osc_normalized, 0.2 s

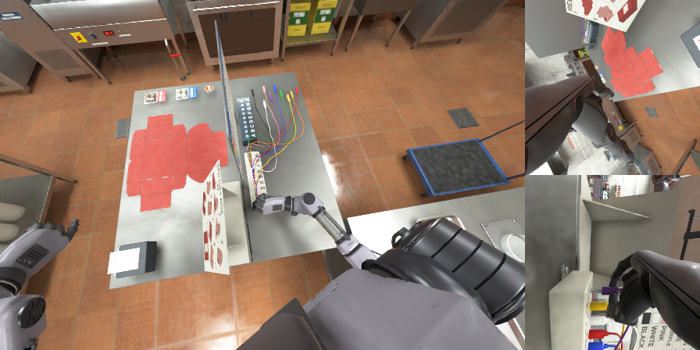R 376 -111 73, 87 25 -42, -11 93 34, 1, tips 13 34 107, 22 56 109, 5 45 63, -12 43 56, -28 40 51. L 546 431 353, 77 41 -49, -28 90 33, 71, tips 15 12 123, 26 -104 124, 5 -44 74, -11 -40 66, -27 -37 59. Base. Head -34 69. Camera 206 -32 843, 30 -20 -93, -57 -82 0

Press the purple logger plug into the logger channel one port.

[-0.002, 0.000, -0.025, 0.000, 0.000, 0.000, 1.00, 0.001, 0.013, -0.005, 0.000, 0.000, 0.000, 0.000, 0.000, 0.000, 0.000, 0.000, 0.000, 0.000, 0.000, 0.000, 0.000, 0.000, 0.000, 0.000, 0.000, 0.000, -0.49, 0.000, 0.000, 0.000, 0.000, 0.000, 0.000, 0.000, 0.000, 0.000, 0.000, 0.000, 0.000, 0.000, 0.000, 0.000, 0.000, 0.000, 0.000, 0.000, 0.000]
